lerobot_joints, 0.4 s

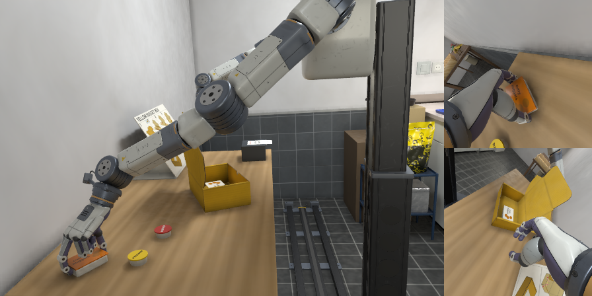R joints 70 51 -95 79 -58 60 92, 517 -244 976, 0 0 -100, -17 99 0, 34, tips 15 23 124, 24 72 125, 6 71 125, -10 40 66, -21 39 59. L joints 46 24 -49 29 12 -53 85, 649 457 820, 0 0 -100, -44 -90 0, 82, tips 15 2 125, 23 -96 126, 6 -94 125, -10 -40 61, -21 -40 56. Torso joints 876. Base. Camera 109 1154 1275, 24 -94 -24, -97 -23 -7
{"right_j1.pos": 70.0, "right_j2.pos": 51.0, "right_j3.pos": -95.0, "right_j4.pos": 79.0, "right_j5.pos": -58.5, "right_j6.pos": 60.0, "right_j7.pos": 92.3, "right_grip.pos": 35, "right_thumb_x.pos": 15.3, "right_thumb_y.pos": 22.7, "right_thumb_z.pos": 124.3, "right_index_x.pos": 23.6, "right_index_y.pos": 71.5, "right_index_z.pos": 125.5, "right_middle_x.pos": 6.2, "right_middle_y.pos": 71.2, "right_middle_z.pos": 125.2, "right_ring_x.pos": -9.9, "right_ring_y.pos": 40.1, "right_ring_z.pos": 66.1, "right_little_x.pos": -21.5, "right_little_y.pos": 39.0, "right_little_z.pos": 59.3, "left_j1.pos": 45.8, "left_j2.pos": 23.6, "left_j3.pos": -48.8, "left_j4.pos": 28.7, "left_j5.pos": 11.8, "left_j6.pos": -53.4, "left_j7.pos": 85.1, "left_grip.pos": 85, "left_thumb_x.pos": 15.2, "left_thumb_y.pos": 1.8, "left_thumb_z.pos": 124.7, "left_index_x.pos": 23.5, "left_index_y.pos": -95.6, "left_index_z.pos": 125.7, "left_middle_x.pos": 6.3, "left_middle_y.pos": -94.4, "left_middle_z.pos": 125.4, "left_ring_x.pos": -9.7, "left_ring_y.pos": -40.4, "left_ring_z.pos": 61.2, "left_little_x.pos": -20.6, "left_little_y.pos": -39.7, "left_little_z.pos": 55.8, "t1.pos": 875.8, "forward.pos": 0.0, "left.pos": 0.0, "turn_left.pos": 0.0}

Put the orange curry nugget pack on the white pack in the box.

{"right_j1.pos": 70.0, "right_j2.pos": 51.0, "right_j3.pos": -95.0, "right_j4.pos": 79.1, "right_j5.pos": -58.5, "right_j6.pos": 60.0, "right_j7.pos": 92.3, "right_grip.pos": 36, "right_thumb_x.pos": 15.1, "right_thumb_y.pos": 22.5, "right_thumb_z.pos": 124.3, "right_index_x.pos": 23.6, "right_index_y.pos": 71.4, "right_index_z.pos": 125.5, "right_middle_x.pos": 6.2, "right_middle_y.pos": 71.1, "right_middle_z.pos": 124.9, "right_ring_x.pos": -10.0, "right_ring_y.pos": 40.3, "right_ring_z.pos": 65.7, "right_little_x.pos": -21.0, "right_little_y.pos": 38.5, "right_little_z.pos": 59.1, "left_j1.pos": 45.2, "left_j2.pos": 25.0, "left_j3.pos": -48.5, "left_j4.pos": 32.2, "left_j5.pos": 12.0, "left_j6.pos": -55.5, "left_j7.pos": 85.1, "left_grip.pos": 70, "left_thumb_x.pos": 15.3, "left_thumb_y.pos": -10.8, "left_thumb_z.pos": 126.2, "left_index_x.pos": 23.5, "left_index_y.pos": -89.7, "left_index_z.pos": 126.7, "left_middle_x.pos": 6.3, "left_middle_y.pos": -86.8, "left_middle_z.pos": 125.3, "left_ring_x.pos": -9.6, "left_ring_y.pos": -41.3, "left_ring_z.pos": 57.3, "left_little_x.pos": -20.7, "left_little_y.pos": -39.5, "left_little_z.pos": 53.1, "t1.pos": 875.8, "forward.pos": -0.1, "left.pos": 0.1, "turn_left.pos": 0.0}
